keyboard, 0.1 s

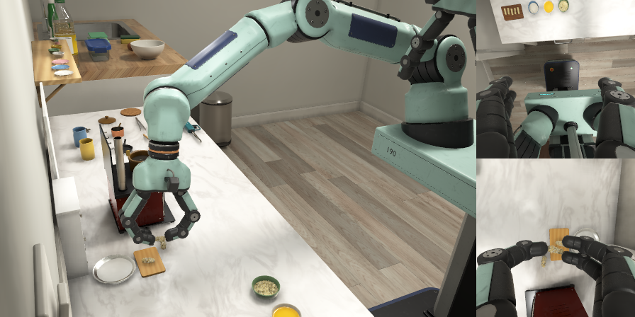R -144 551 700, -6 97 -25, -93 -15 -33, 23, tips 0 -24 158, 15 20 159, -15 22 160. L 354 198 687, 0 100 0, -41 0 91, 152, tips 0 92 177, 15 -91 178, -15 -91 178. Camera 613, 2 45 89, 100 -4 0

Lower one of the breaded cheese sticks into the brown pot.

R> d4 r8 w13 e4 x2
